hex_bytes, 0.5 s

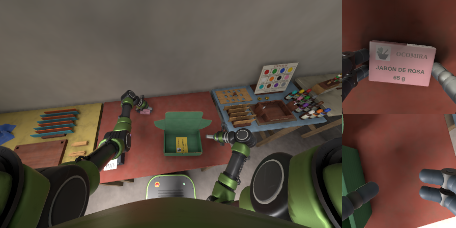R 290 767 291, 4 94 34, 100 -1 -10, 47, tips 0 -32 129, 12 31 130, -12 31 130. L -216 864 559, -2 98 18, 100 3 -6, 76, tips 0 49 145, 12 -44 146, -12 -44 145. Base. Camera 881, 0 85 52, 100 0 0

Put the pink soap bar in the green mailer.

800800800800800800A1D8008008008008008008008008008327FA6F98008008008538007E77F98008177F4800800800800800800
